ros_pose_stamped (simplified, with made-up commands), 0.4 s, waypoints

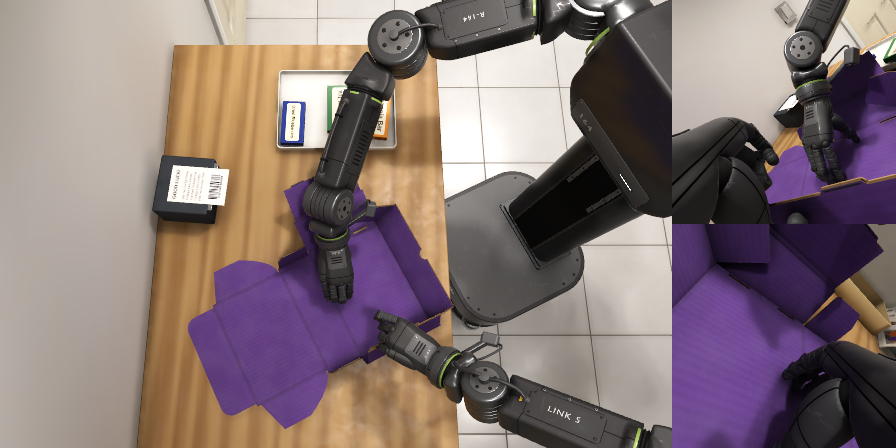R 579 -46 14, 2 2 -100, 29 96 2, 78, tips 13 -6 104, 18 84 105, 3 85 105, -10 85 102, -24 85 88. L 554 96 139, 18 -32 -93, -46 81 -36, 30, tips 13 -10 91, 13 -68 91, 5 -37 63, -9 -33 56, -18 -33 50. Base. Camera 666 109 1056, -11 -24 -96, -90 43 0
right_pose: {position: {x: 0.5793, y: -0.0456, z: 0.0136}, orientation: {x: 0.146, y: 0.989, z: 0.010, w: 0.006}}
right_gripper: {position: 0.0781}
right_thumb: {thumb_x: 0.0129, thumb_y: -0.0058, thumb_z: 0.1045}
right_index: {index_x: 0.0176, index_y: 0.0844, index_z: 0.1054}
right_middle: {middle_x: 0.0035, middle_y: 0.0852, middle_z: 0.1051}
right_ring: {ring_x: -0.0104, ring_y: 0.0853, ring_z: 0.1019}
right_little: {little_x: -0.0238, little_y: 0.0848, little_z: 0.0875}
left_pose: {position: {x: 0.5536, y: 0.0956, z: 0.1389}, orientation: {x: -0.253, y: 0.950, z: -0.179, w: 0.047}}
left_gripper: {position: 0.0303}
left_thumb: {thumb_x: 0.0129, thumb_y: -0.0096, thumb_z: 0.0908}
left_index: {index_x: 0.0129, index_y: -0.0683, index_z: 0.0911}
left_middle: {middle_x: 0.0051, middle_y: -0.0366, middle_z: 0.0625}
left_ring: {ring_x: -0.0087, ring_y: -0.0334, ring_z: 0.0555}
left_little: {little_x: -0.0181, little_y: -0.0330, little_z: 0.0504}
base: {forward: 0.0000, left: 0.0000, turn_left: 0.000}

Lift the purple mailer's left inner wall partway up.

right_pose: {position: {x: 0.5789, y: -0.0460, z: 0.0022}, orientation: {x: 0.147, y: 0.989, z: -0.002, w: 0.000}}
right_gripper: {position: 0.0787}
right_thumb: {thumb_x: 0.0137, thumb_y: -0.0039, thumb_z: 0.1048}
right_index: {index_x: 0.0176, index_y: 0.0850, index_z: 0.1050}
right_middle: {middle_x: 0.0014, middle_y: 0.0911, middle_z: 0.1059}
right_ring: {ring_x: -0.0104, ring_y: 0.0846, ring_z: 0.1019}
right_little: {little_x: -0.0235, little_y: 0.0850, little_z: 0.0874}
left_pose: {position: {x: 0.5536, y: 0.1506, z: 0.1736}, orientation: {x: -0.256, y: 0.961, z: -0.101, w: 0.023}}
left_gripper: {position: 0.0301}
left_thumb: {thumb_x: 0.0129, thumb_y: -0.0094, thumb_z: 0.0906}
left_index: {index_x: 0.0125, index_y: -0.0692, index_z: 0.0915}
left_middle: {middle_x: 0.0051, middle_y: -0.0363, middle_z: 0.0625}
left_ring: {ring_x: -0.0081, ring_y: -0.0336, ring_z: 0.0558}
left_little: {little_x: -0.0179, little_y: -0.0330, little_z: 0.0508}
base: {forward: 0.0009, left: 0.0004, turn_left: 0.001}
